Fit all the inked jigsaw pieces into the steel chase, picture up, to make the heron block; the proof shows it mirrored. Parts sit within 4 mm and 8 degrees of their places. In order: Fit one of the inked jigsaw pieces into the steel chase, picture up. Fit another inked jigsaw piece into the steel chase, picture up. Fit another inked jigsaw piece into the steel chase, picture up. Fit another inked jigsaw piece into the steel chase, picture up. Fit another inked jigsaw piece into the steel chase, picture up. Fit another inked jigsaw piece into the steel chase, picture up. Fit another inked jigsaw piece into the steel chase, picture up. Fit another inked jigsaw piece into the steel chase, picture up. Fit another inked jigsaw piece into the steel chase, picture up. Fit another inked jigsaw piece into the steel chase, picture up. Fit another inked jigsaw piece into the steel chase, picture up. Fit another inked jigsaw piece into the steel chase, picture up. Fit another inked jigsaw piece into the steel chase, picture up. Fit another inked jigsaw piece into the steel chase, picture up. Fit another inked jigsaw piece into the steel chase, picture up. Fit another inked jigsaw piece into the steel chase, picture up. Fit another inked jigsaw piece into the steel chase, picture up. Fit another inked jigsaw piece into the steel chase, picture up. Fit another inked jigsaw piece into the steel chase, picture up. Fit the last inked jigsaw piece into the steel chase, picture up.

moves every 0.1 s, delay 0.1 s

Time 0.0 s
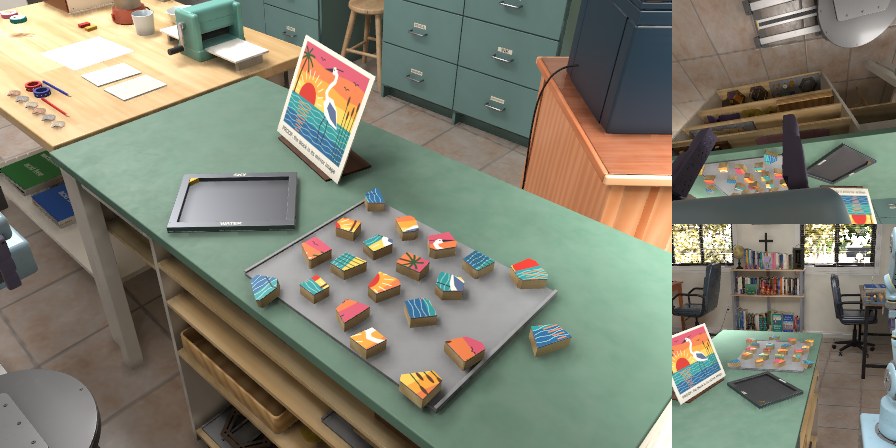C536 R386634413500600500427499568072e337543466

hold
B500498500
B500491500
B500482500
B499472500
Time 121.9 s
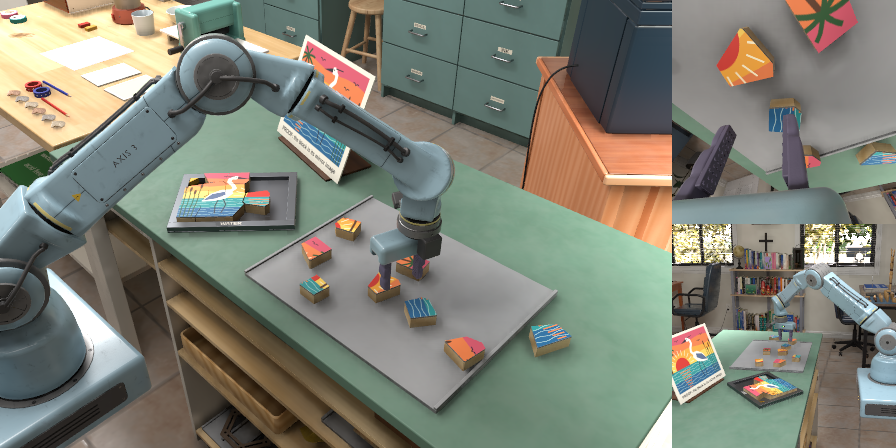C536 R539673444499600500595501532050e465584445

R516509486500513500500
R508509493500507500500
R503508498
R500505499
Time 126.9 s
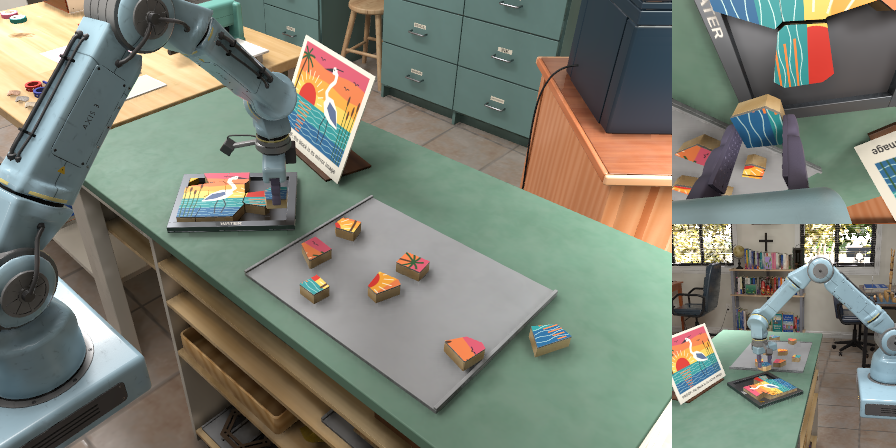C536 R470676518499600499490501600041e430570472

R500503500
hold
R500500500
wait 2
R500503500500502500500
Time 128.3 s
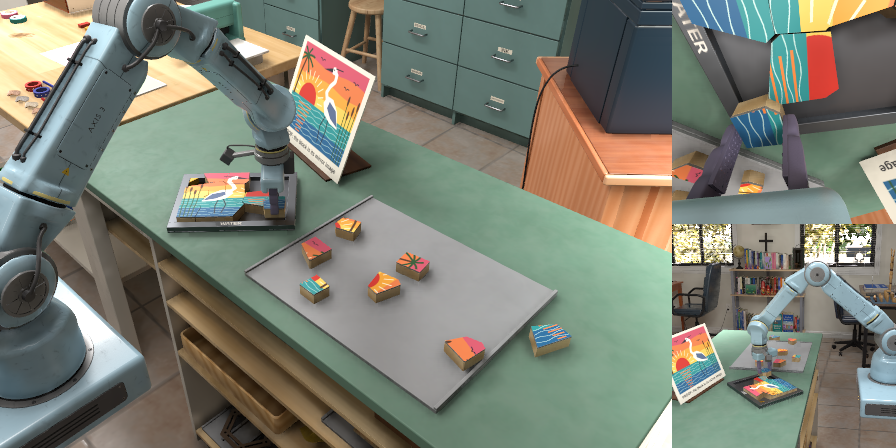C536 R469682519498600499492501600041e431573475

R500508500
R501506499
R501503499
hold
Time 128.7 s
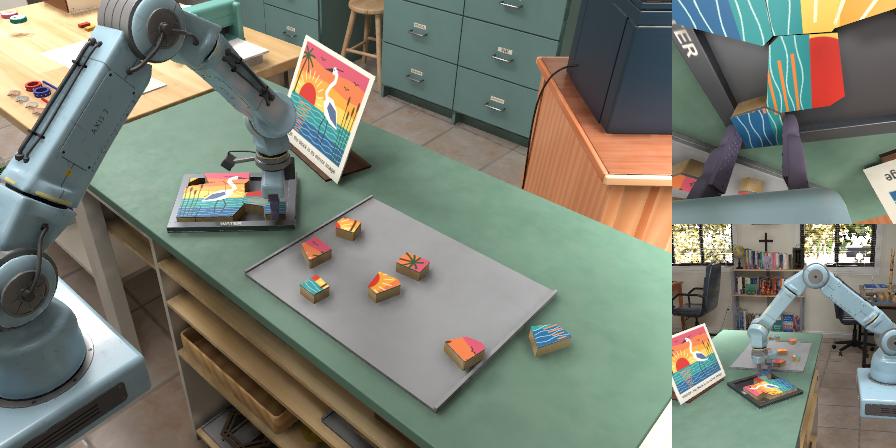C536 R470685518498600499492501600041e432575476

hold
R500500500500500500510
R500500500500500500505
hold
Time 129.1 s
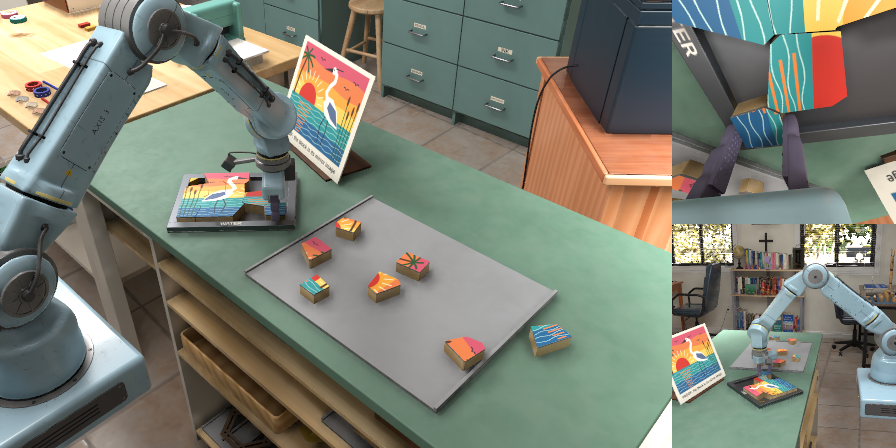C536 R470685518498600499492500600049e432575476

hold
hold
R500498500
R500495501
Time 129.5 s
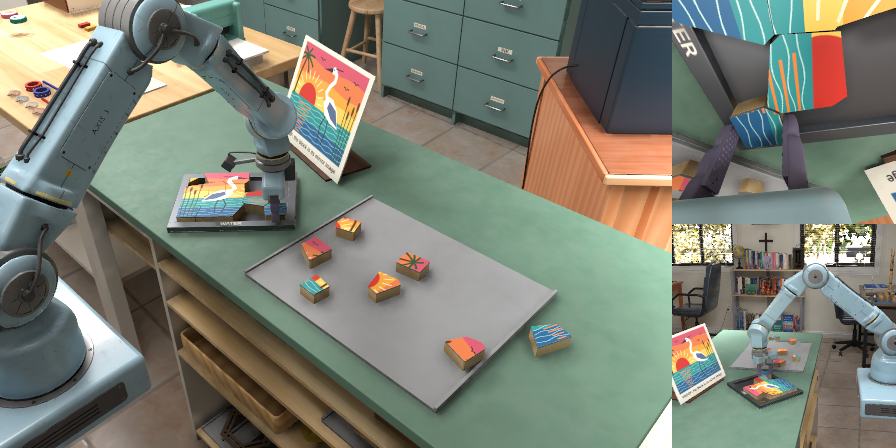C536 R470685518498600499492501600047e432574476

R500491501
R500488500500500500508
R503484496500501500500
R507482492500503500500
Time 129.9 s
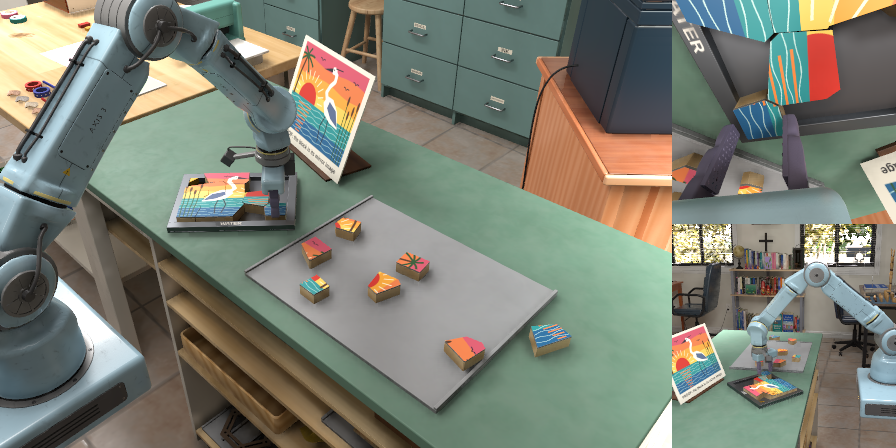C536 R470680519498600499492500600049e431572474

R517483481500506500500
R527486470500509500500
R535490462500512500500
R538494458500514500500
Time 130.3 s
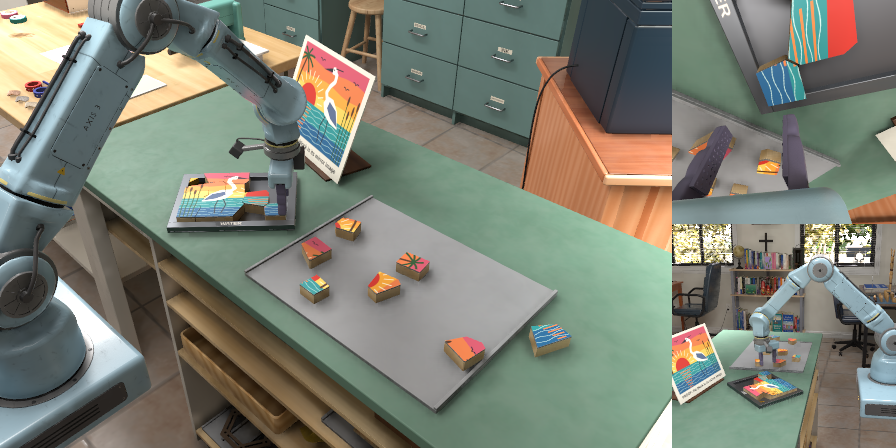C536 R481673506498600500506500600055e434568466

R541497455500515500500
R541499455500515500500
R541500455500515499500
R540500454500515500500
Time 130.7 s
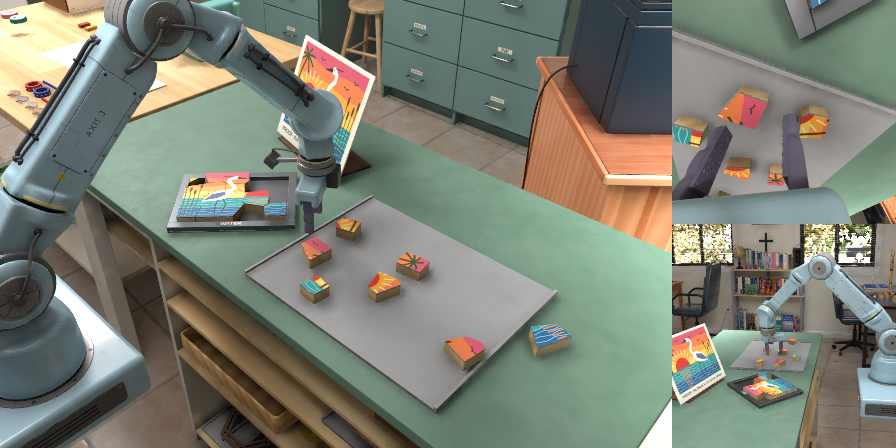C536 R499672487499600500529500596055e443568458

R540500454500515500500
R541501455500515500500
R541500456500515500500
R541500455500515499500
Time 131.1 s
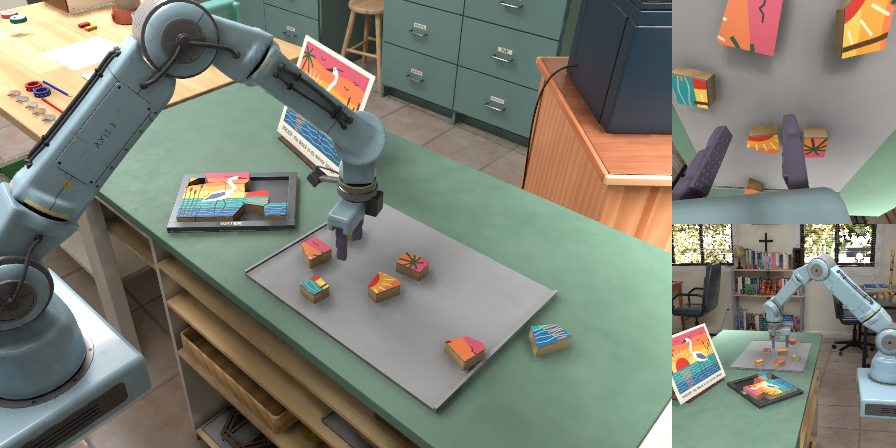C536 R515672469499600500547500588055e454573450

R541500454500515499500
R540500455500515500500
R540500456500514500500
R540500455500514500500
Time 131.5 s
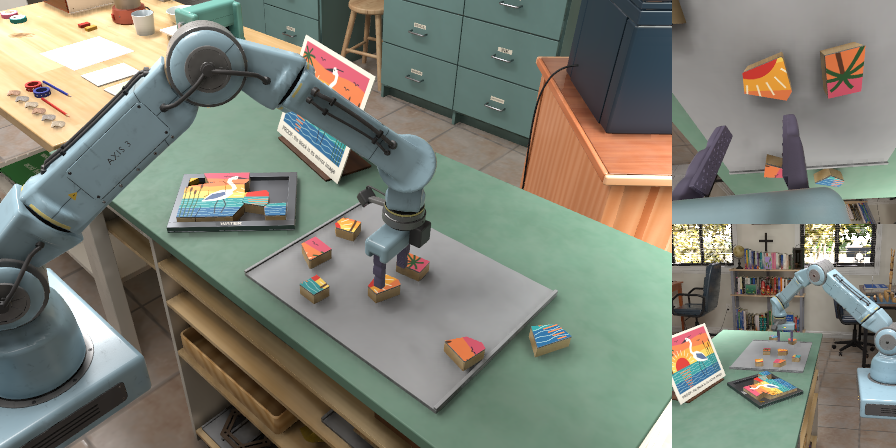C536 R535672447499600501568500573055e464581442

R541500454500515500500
R540501456499515499500
R535503461500513499500
R530505467500511500500
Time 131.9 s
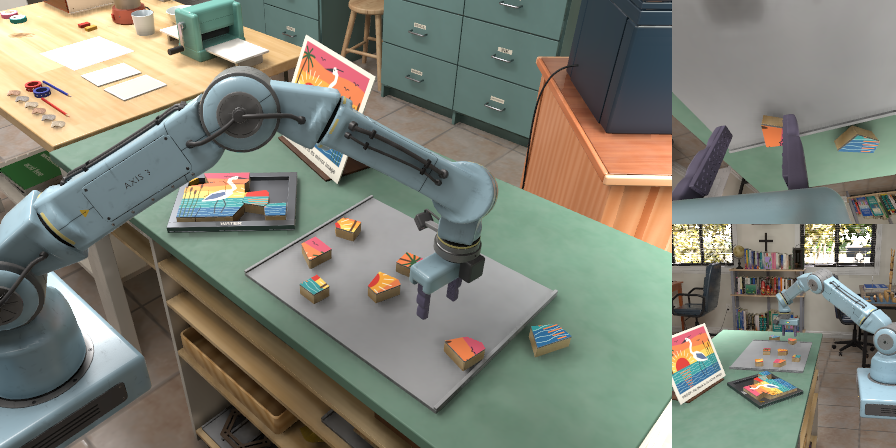C536 R551673430499600500581500559055e476594431

R520508478500507500500
R511510489500504499500
R504508496
R501506498
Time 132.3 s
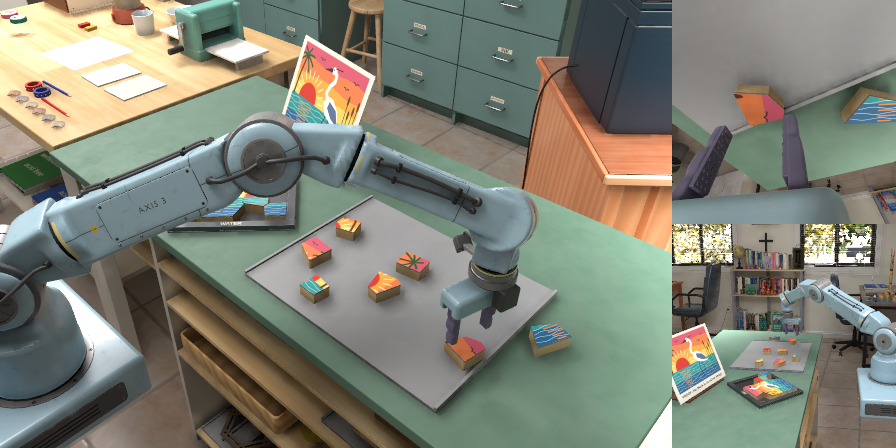C536 R559676422500600500586500550055e480602427

R500503500
hold
hold
hold
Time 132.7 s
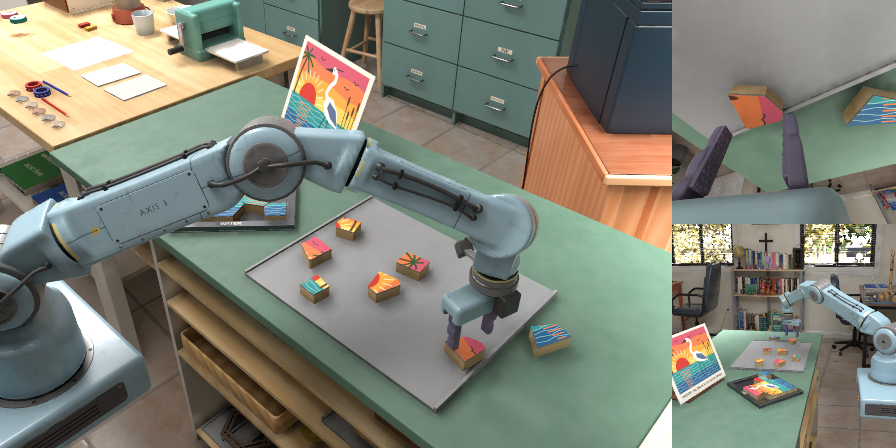C536 R559677422500600500586500550055e481602427

R500506500
R500512500
R500512500
R500509500
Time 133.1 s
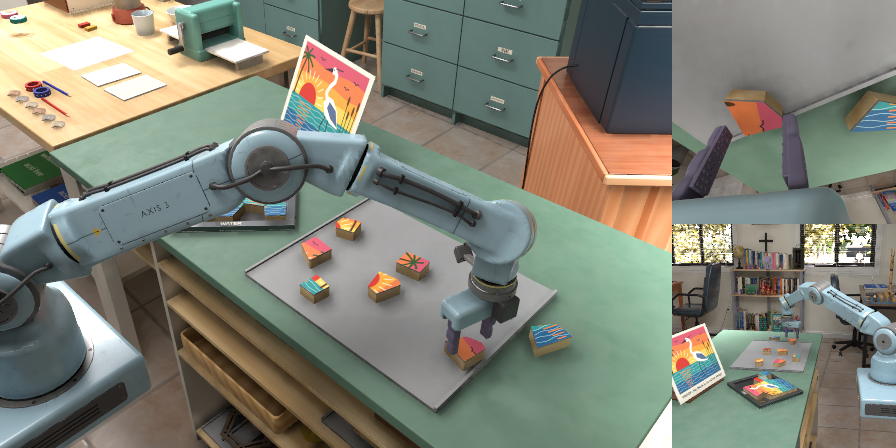C536 R559681422500600501586500550055e481604427

R499507500
R499505500
R499502500
R499501500500500500487
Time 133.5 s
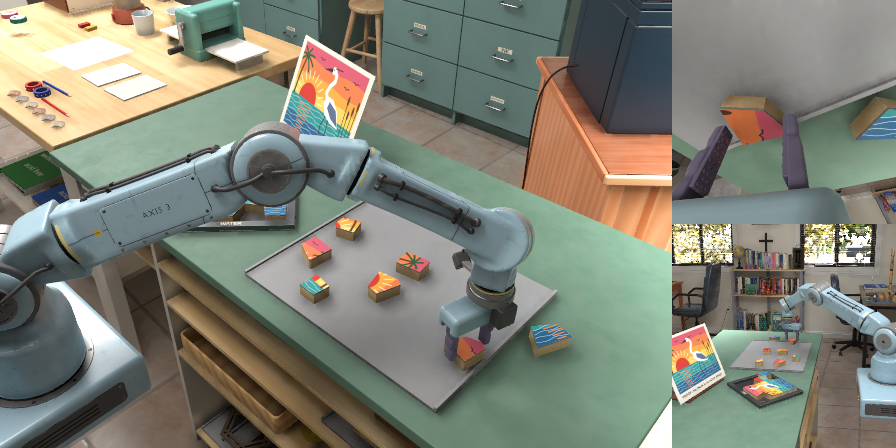C536 R558683422500600500586500550055e481604427

hold
R500500500
hold
hold
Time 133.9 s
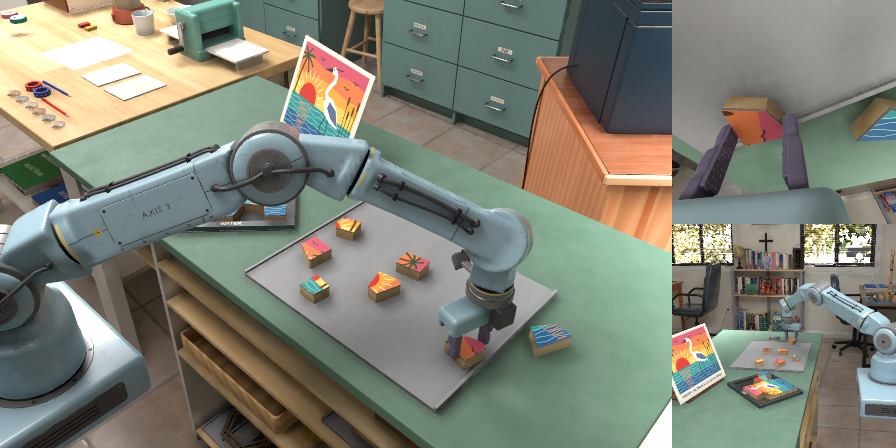C536 R558683422500600500586500550047e481604427

R500500500500500500491
R500499500
R500495500
R500490500
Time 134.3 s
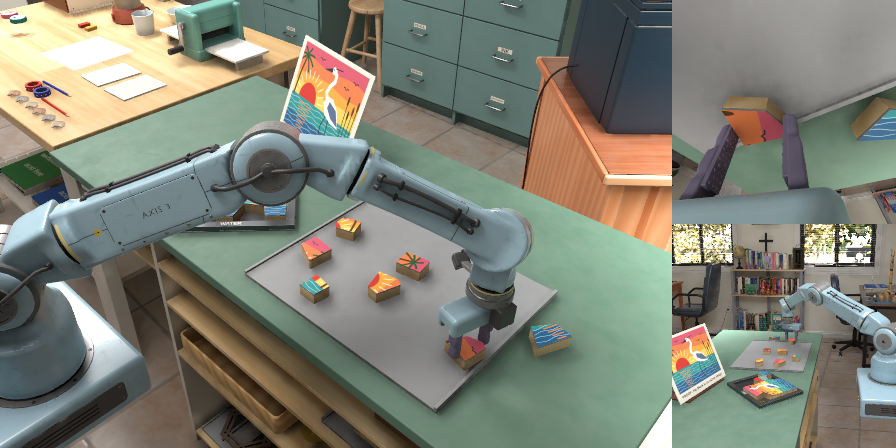C536 R558682422500600501586500550046e481604427

R500483500
R499479500
R497481503500499500500
R492486507500498501500
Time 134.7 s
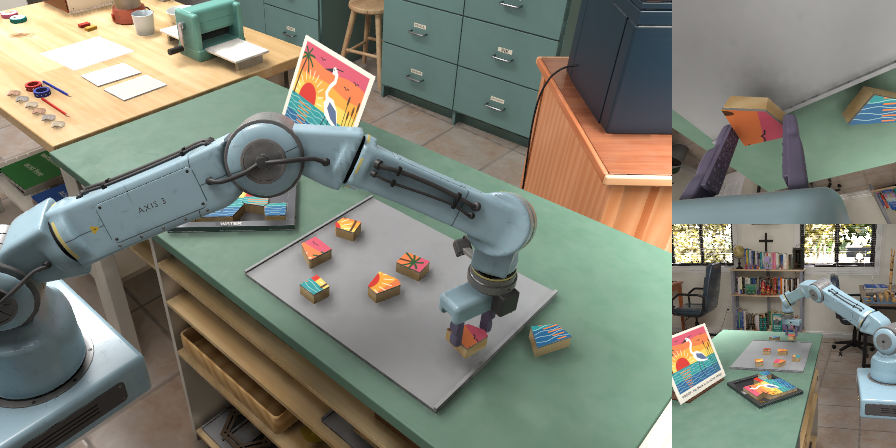C536 R557674423500600501586500551046e479599428

R482491517500495501500
R472493528500492500500
R463496536499489501500
R457499540499488501500
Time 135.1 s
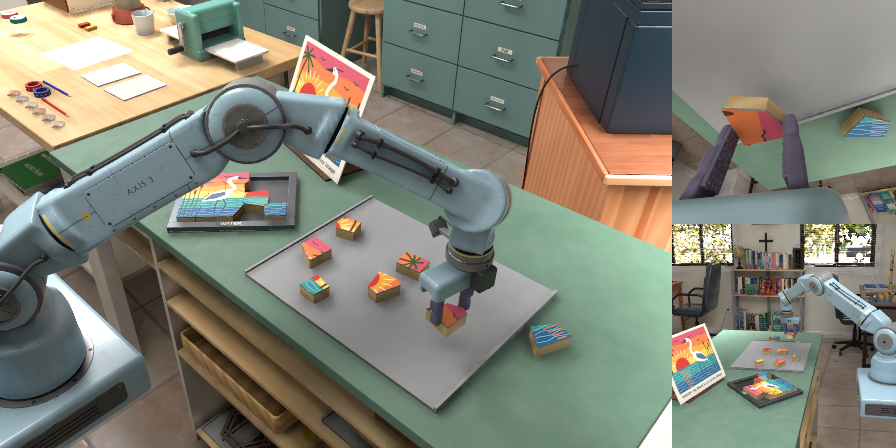C536 R546672433499600500580501560046e471587435

R455501542499487501500
R456500542499487501500
R456500542499487501500
R455500543499488501500
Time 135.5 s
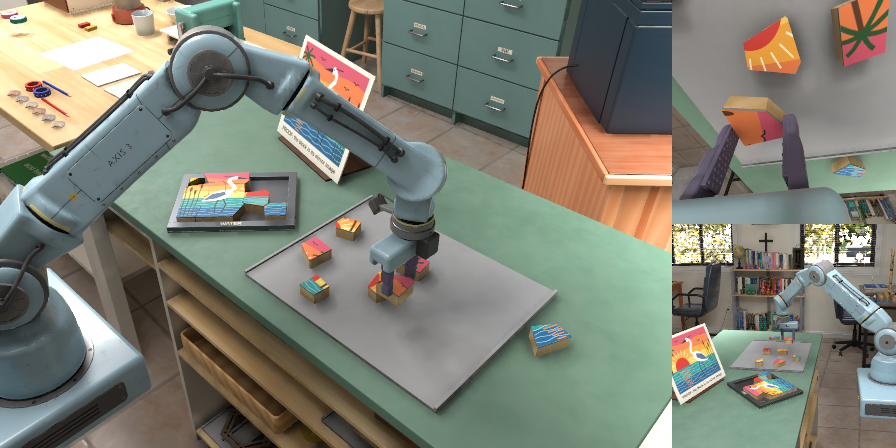C536 R526672451498600498566502575046e459575445

R456500543499488501500e474482516
R456500542499487501500e475485515
R456499541499487501500
R456500543499487501500
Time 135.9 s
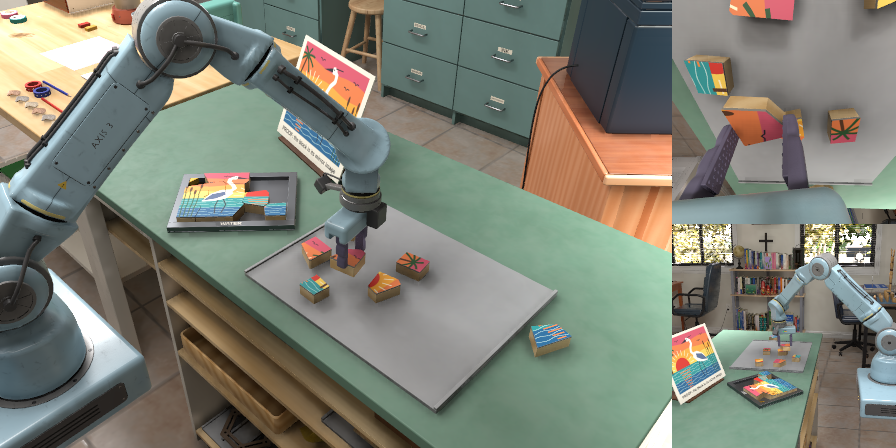C536 R506672470498600497550504586046e447568453

R457500542499487501500
R456500542500487501500
R455500542500488501500
R457500542499488500500
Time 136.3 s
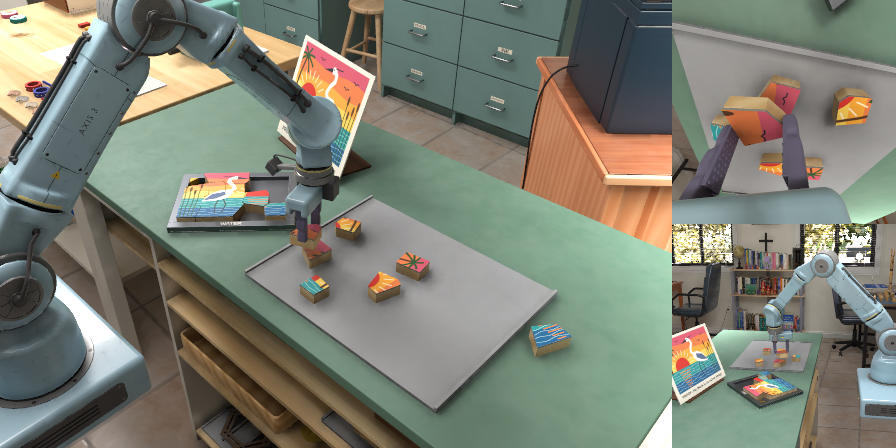C536 R487672488498600495533505594046e435565460

R456500542499487500500
R456500542499487501500
R456500542499487501500
R456500542499487500500
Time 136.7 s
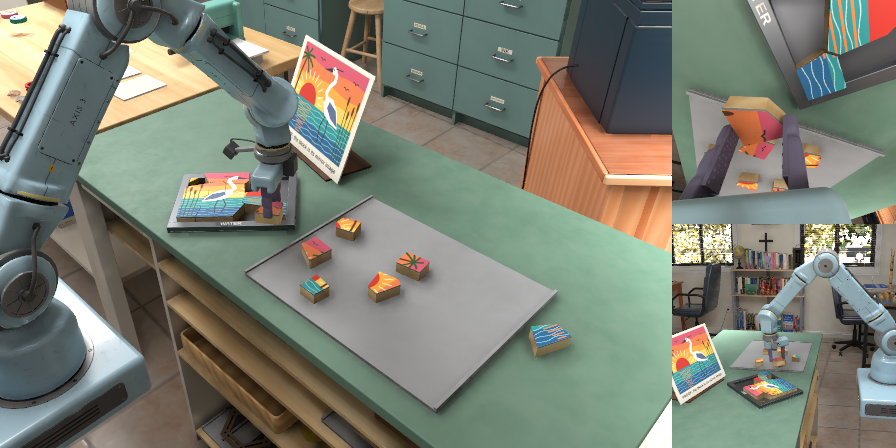C536 R467672507498600493513507599046e425564469

R456500542499487500500
R456500542499488500500
R456500542499488500500
R456499542500487500500
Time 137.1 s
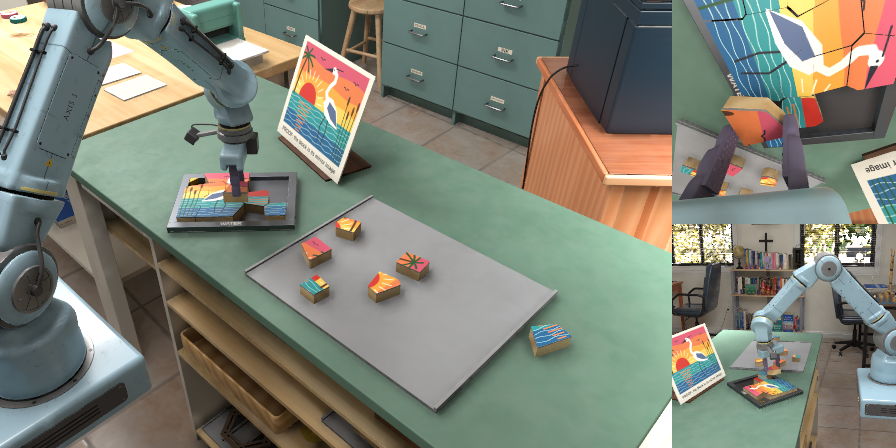C536 R447672525500600491494509599046e414567477

R456500543500487500500
R457501542499488500500
R461502537499489500500
R467504531500490500500
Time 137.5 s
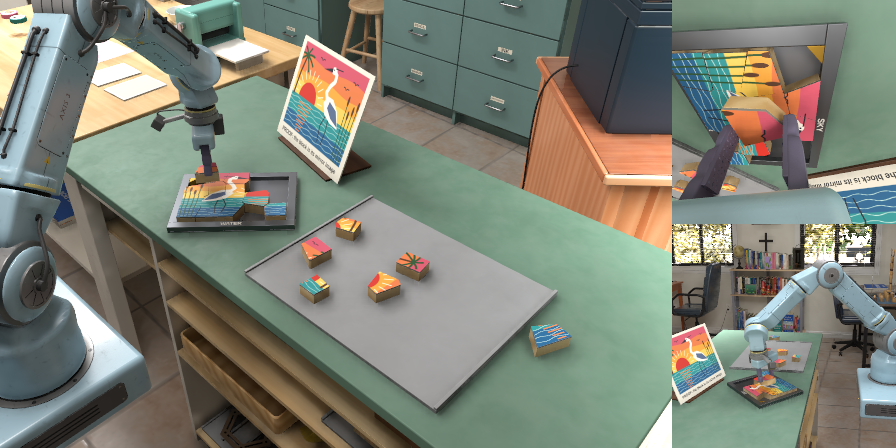C536 R428672543502599490476510596046e405572486

R478506521500493500500
R489507511500497500500
R496507504
R499505501
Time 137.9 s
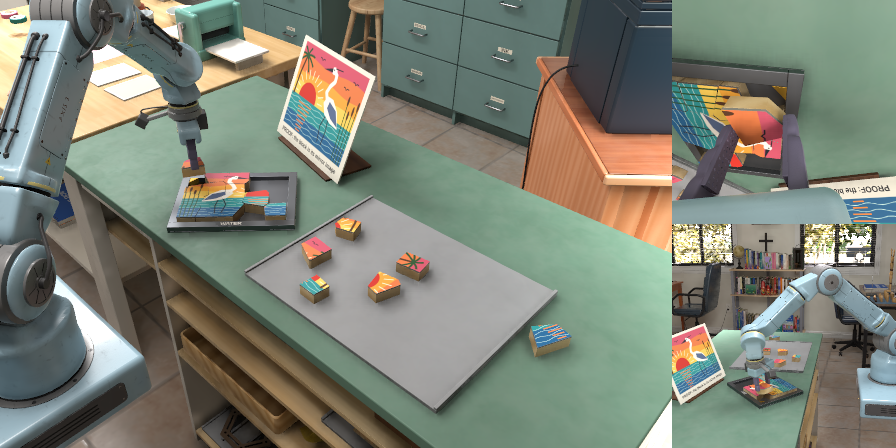C536 R422675549502599490470510595046e402576490

hold
hold
R501500499
hold
hold
